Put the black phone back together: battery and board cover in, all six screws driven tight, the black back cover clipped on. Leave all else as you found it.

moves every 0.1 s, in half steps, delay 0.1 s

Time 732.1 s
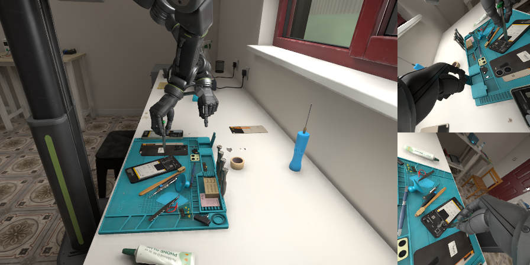C527 R473579410499600500428500431003t513531605i520546605m506548606r492534552l482534547e493481380 L506583447495600499462499592000t528435579i524411604m505467554r492468549l482469546e462491510

R498500500
R496500499
hold
hold
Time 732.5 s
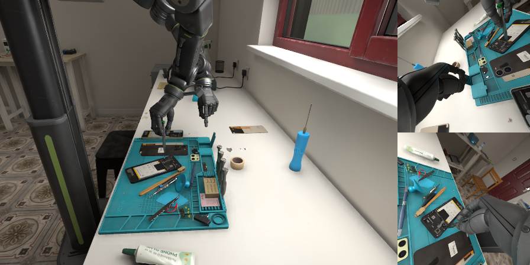C527 R473580409499600500428500431003t513531605i520546605m506548606r492534552l482534547e493481380 L506583447495600499462499592000t528435579i524411604m505467554r492468549l482469546e462491510

hold
hold
hold
hold
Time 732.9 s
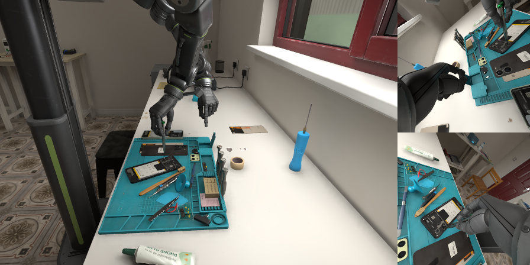C527 R473580409499600500428500431003t513531605i520546605m506548606r492534552l482534547e493481380 L506583447495600499462499592000t528435579i524411604m505467554r492468549l482469546e462491510

hold
R500498502499500504500
R502498502
R502498502499500504500
